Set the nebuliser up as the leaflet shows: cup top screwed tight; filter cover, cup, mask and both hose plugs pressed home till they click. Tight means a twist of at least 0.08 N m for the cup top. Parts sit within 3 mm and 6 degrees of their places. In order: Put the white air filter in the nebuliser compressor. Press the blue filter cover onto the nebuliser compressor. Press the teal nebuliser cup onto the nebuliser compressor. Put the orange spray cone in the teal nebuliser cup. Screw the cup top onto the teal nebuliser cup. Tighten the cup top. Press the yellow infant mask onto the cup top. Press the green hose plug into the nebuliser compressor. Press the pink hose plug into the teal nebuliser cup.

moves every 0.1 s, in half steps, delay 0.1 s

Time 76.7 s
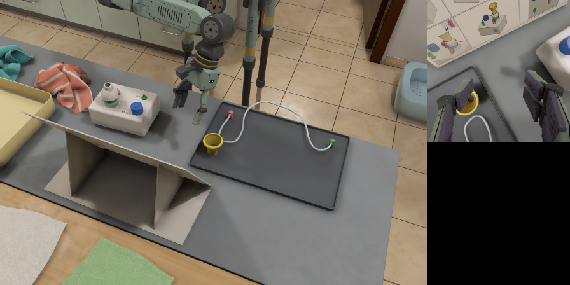C549 R484699451468590471432499573074e431648522

R545516482492462506500
R545516482492462506500
R543516482492464506500e499530482
R537516484492464504500e491550481
R531518488492466504500e486542491
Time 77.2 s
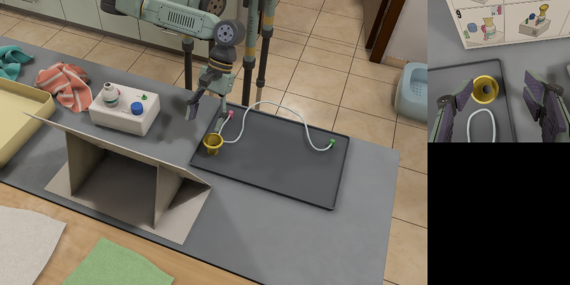C549 R496703447476586455411499546074e431654518

R520518491492474502500e488528499
R512514495496484500500
R506510496498492500500
hold
hold
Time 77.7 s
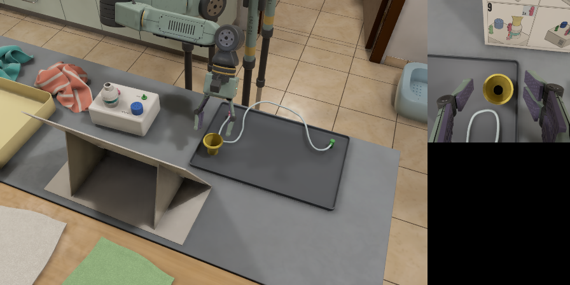C549 R500706445484584448404500530074e429658517

hold
R500514500
R502530500
R502540500
R500538500
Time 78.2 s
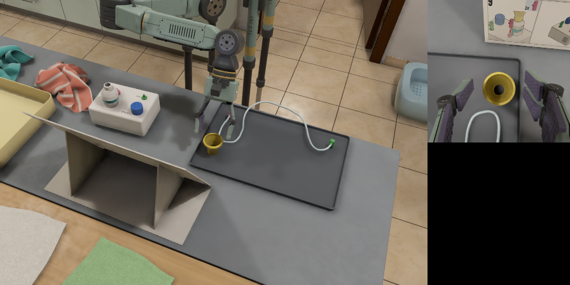C549 R500712445484584448404500530074e429661517

R500530500
R500522502
R500514500
R500508500
R500506500
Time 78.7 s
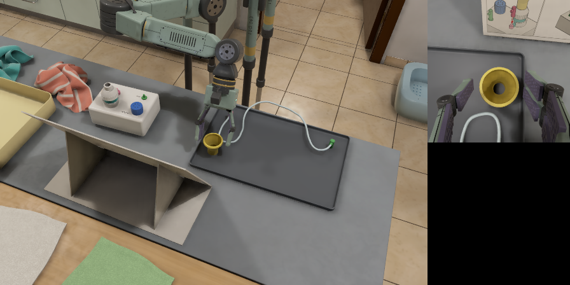C549 R501717445484584448404500530074e429663516

hold
hold
R500498500500500500460
R500498500500500500460
R500500500500500500460
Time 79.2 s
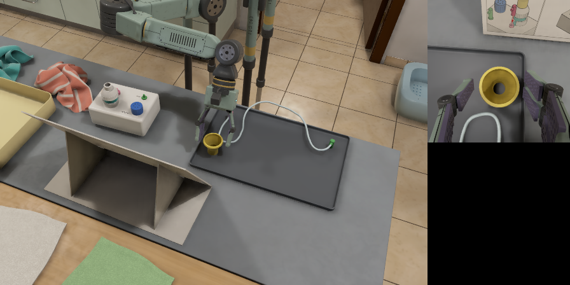C549 R501717445484584448404500530068e429663516

R500500500500500500460
R500500500500500500460
R500500500500500500490
R500500500500500500490
R500500500500500500490
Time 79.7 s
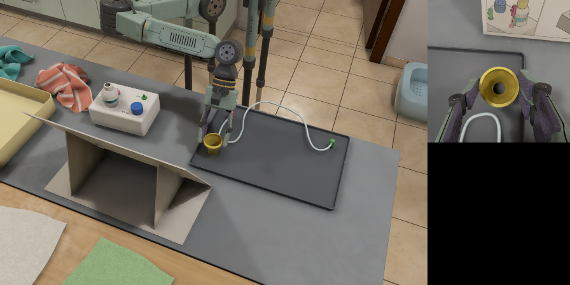C549 R501717445484584448404500530055e429663516

hold
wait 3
R494476504
R484450507500502500500
R459432518500504500500
R435430527500508500500
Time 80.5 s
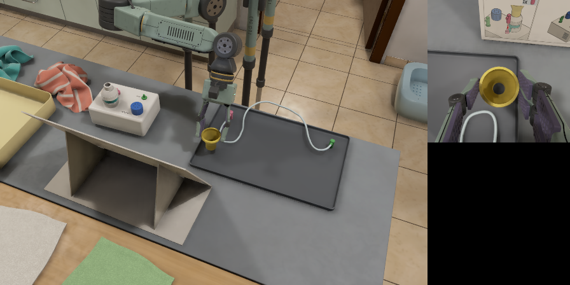C549 R496708447483584448405500531055e426659520

R420438534500510500500
R412442537502512500500
R408448539502512500500
R406450539500512500500
R404454539500514502500
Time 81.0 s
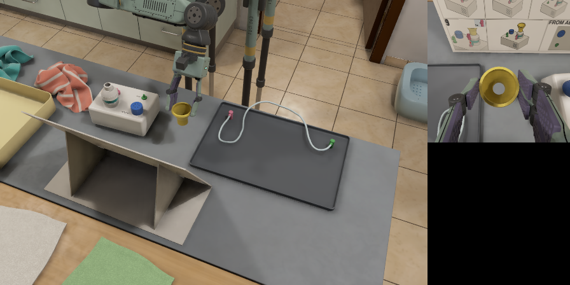C549 R473693457479584450408501540055e415655541

R406456539502514502500
R402458541502512500500e474508579
R402460541500512500500e476512579
R404464541500512500500e482510575
R402464543500514502500e486508573
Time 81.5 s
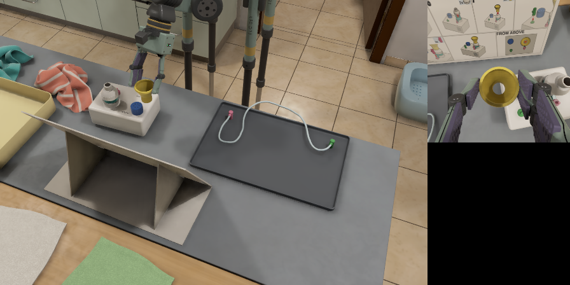C549 R448682467473584453413500550055e408657562

R400468543500514500500
R402474541500512500500
R420488534500508502500
R439502525500506502500
R467510512
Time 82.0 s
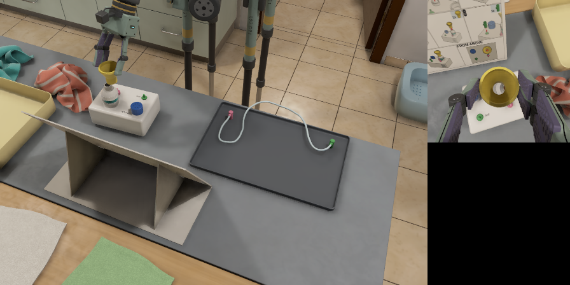C549 R426677477469584455418500557055e406661579

R488512503
hold
hold
hold
R500508502
R500516502
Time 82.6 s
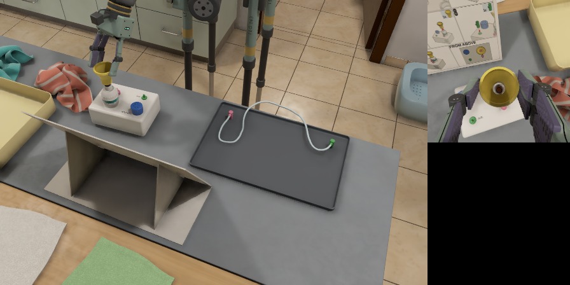C549 R424679478468583455418500558055e406662580

R500516502
R500512500
R500508500
R500506500
R500504500
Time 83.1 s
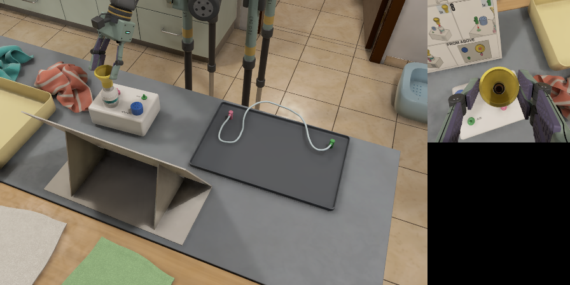C549 R424682478468584455418500558055e406664581

hold
hold
hold
R500510500
R500518500
R500522500
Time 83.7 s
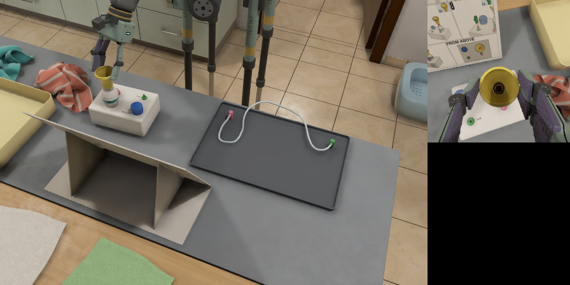C549 R424684478468584455418500558055e405665581

R500518500
R500520500
R500524500
R500524500
hold
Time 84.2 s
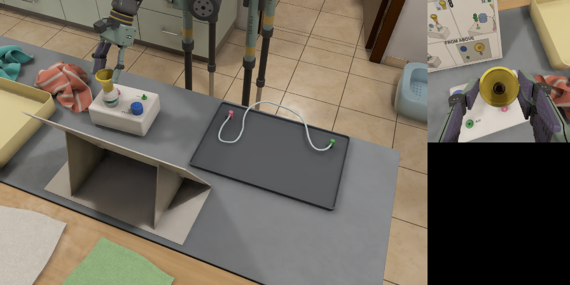C549 R424686478467582453418500558055e405666582

R500514500
R500504500506500496500
R500500500
R500494500
hold
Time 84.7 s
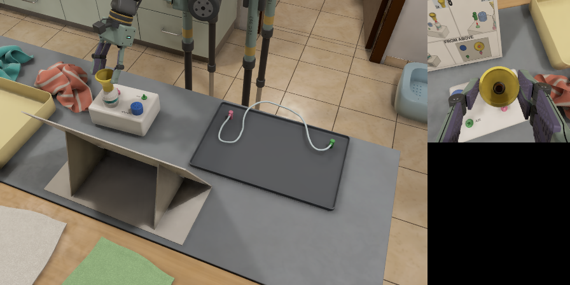C549 R424686478468584455418500558055e405665581

hold
R500496502500500500519
R500500502
hold
hold
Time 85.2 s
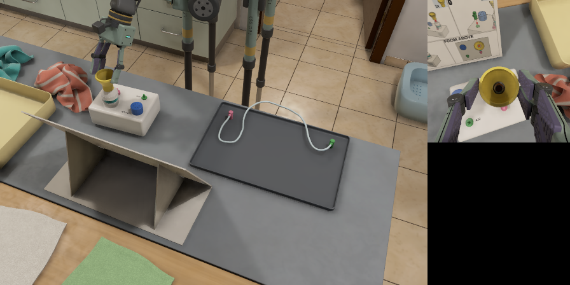C549 R424685478469584456418500558063e405665581

hold
hold
hold
hold
R500474500500500500460
R508450498500500500460
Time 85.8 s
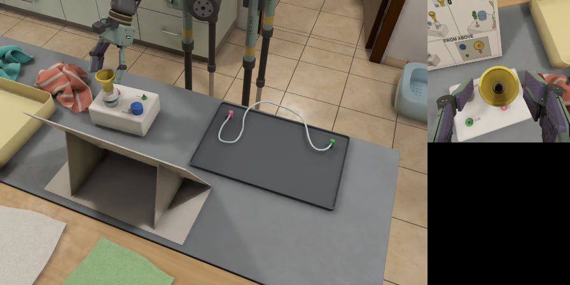C549 R424684478469584456418500558073e406664581

R542450492500500500460
R579468484504498498460
R601488479506496496467e514462429
R607502480508496494500
R611512480508496492500
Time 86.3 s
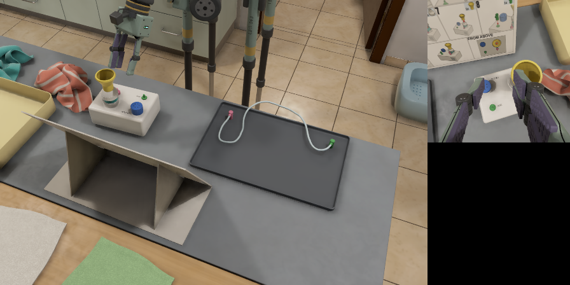C549 R444677474471586458417500556034e409654567

R609514480510496493500
R607516480510494493500
R607518480508494492500
R609520480508494492500
R607520480510496495500e545482414
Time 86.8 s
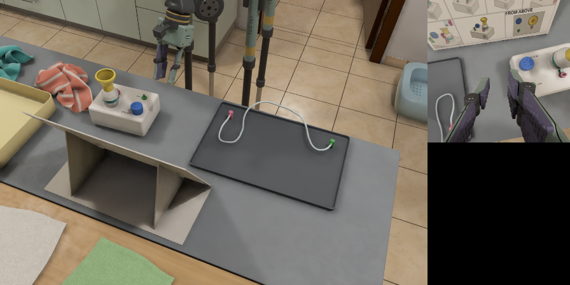C549 R472681469478591465415500553027e418646546

R609520480510496495500
R607522482508494492500
R607522482508494492500
R607522480508494492500e561514411
R609524480510494493500e563534403
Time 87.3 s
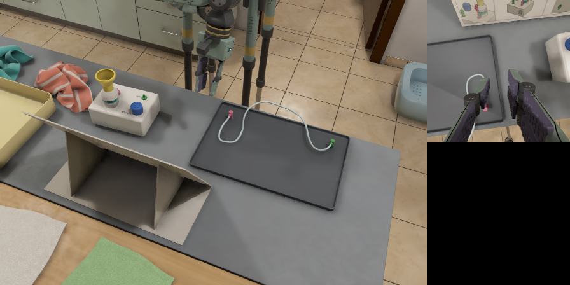C549 R501687464484595473413499549027e433643523

R609526480510496493500e569528413
R605524482508496494500e574512430
R605524482508494494500
R605526482508494494500
R605526480508496492500
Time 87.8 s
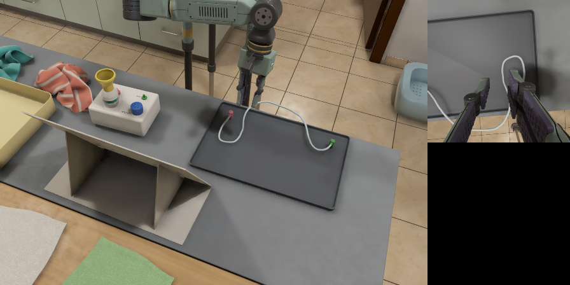C549 R530694458490598482411499545027e453648503

R607526480508496492500
R607528480510494495500
R605530480510494495500
R603528479508496494500
R605530480508496492500e592534473
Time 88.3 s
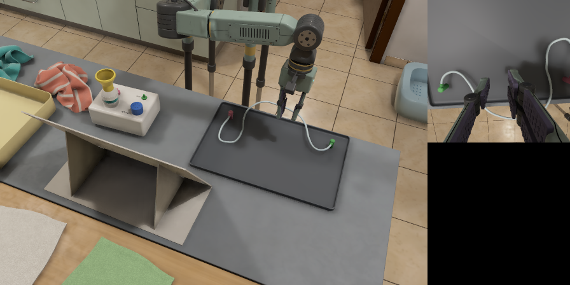C549 R558701453495599492409499541027e478653492

R605532482508494492500e595526481
R601534479508494494500
R599532479506496494500
R579534484504498496500
R559532487502498496500
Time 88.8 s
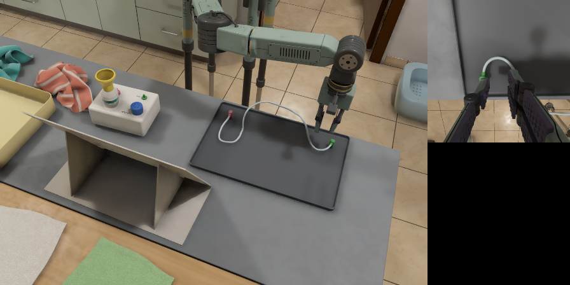C549 R584710449499600500407499538027e505660489

R530520492
hold
hold
hold
R498512498500508500500
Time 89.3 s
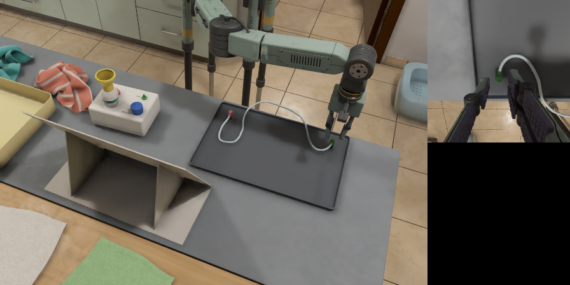C549 R588713448500600500407500537027e508662489

R498526498500518500500
R498536500500524500500
R498532500500522500500
R498526500500514500500
R498522500
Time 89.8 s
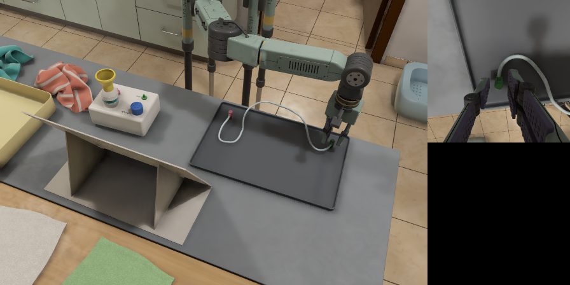C549 R588720448500600500415500552027e507665488

R500516500
R500510498
hold
hold
R500500500500500500473
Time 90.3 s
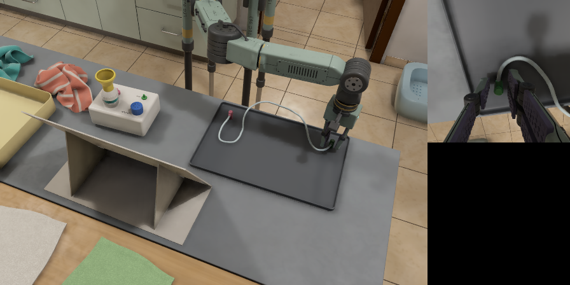C549 R588723447500600500415500553027e507666488

hold
hold
hold
hold
hold
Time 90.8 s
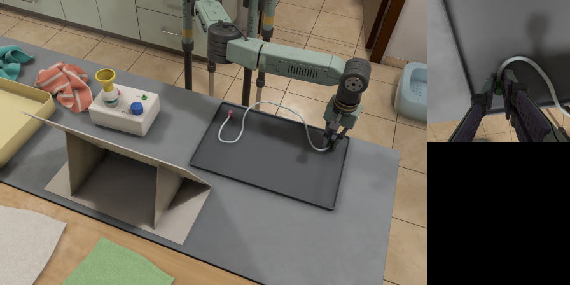C549 R588723448500600500415500553013e507666488

hold
hold
hold
hold
R498480500
R492462502500496500500
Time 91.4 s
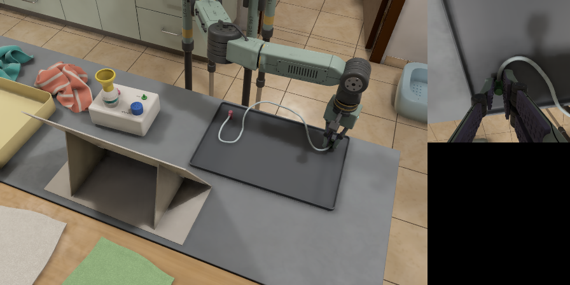C549 R587722447500600500415500552013e507666488

R476460507500488500500
R459474512500478500500
R449482513502470500500
R447486513502464500500
R447488513502462500500
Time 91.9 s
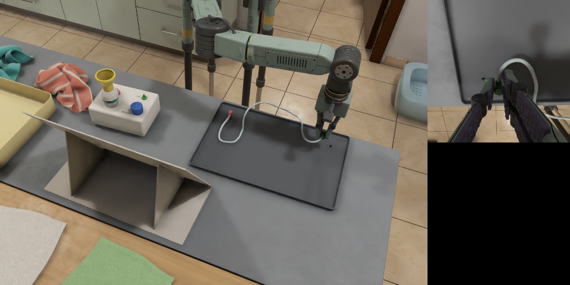C549 R577714450500600500406500533013e496662488

R445488515500460500500
R445490515502462502500
R445490513502462502500
R445490513502462500500
R445490513500462500500
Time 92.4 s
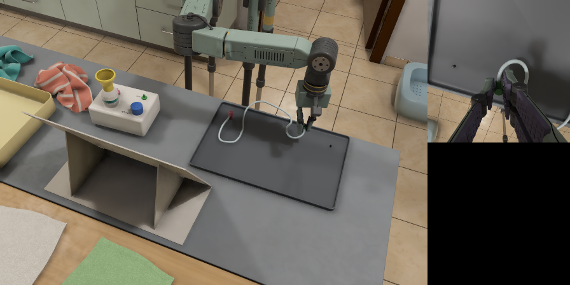C549 R563711454500600500400500498013e480661489

R447492515500462500500
R447492515502462502500
R445492513502462502500
R445492513502462502500
R445492515502462500500
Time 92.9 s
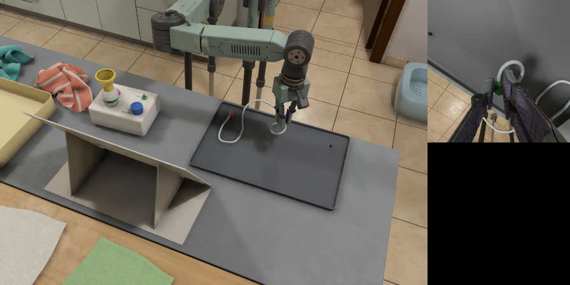C549 R548709458500600500407500463013e466661493

R447492515500464500500
R447492513500464500500
R445492513502462502500
R447494513502462502500
R447494513500462500500e453498526
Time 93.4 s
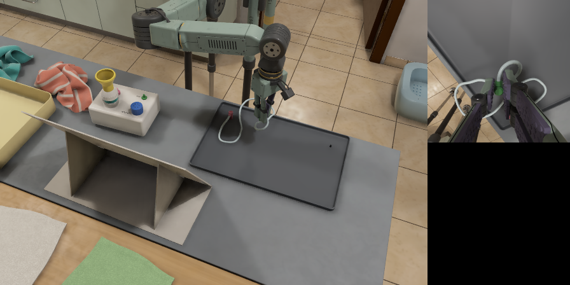C549 R534707461500600500425500434013e453662498

R447492513500464500500e454482532
R445492513500464502500
R445492513502462502500
R445494513502462500500
R447494513502462500500e458488536
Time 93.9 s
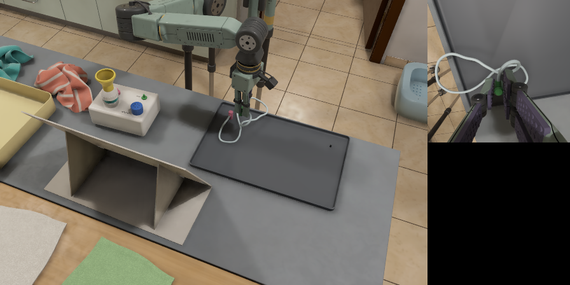C549 R520705465500600500452500412013e441662506

R445492515500462502500e458478542
R445492515500462502500e460492538
R445494513500462500500
R445494513502462500500e462504536
R445494513502462500500e466486542
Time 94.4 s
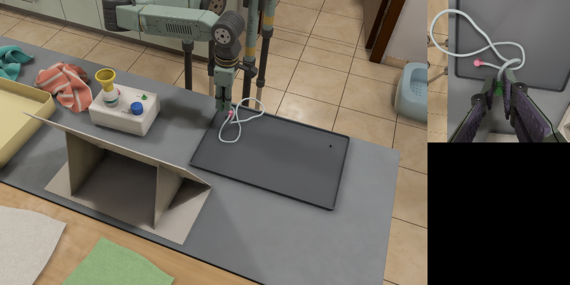C549 R505703469500600500486500401013e430660516

R447492515500462502500e468488542
R445494515500462502500e468502538
R445494513500462500500e470492544
R447494513502464500500e472486547
R445492515500462502500
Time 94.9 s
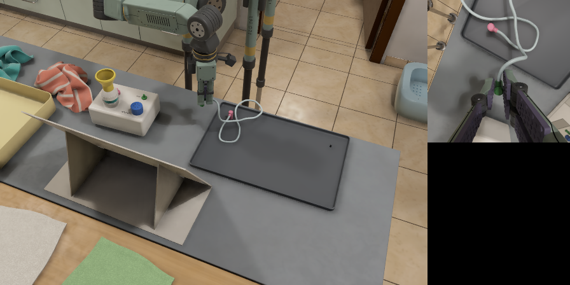C549 R491701472500600500520500402013e421658528

R445494515500462502500
R445494513502462500500e475496547
R445494513502462500500e479486549
R445492515500462502500e478500545
R445494515500462502500e480500545
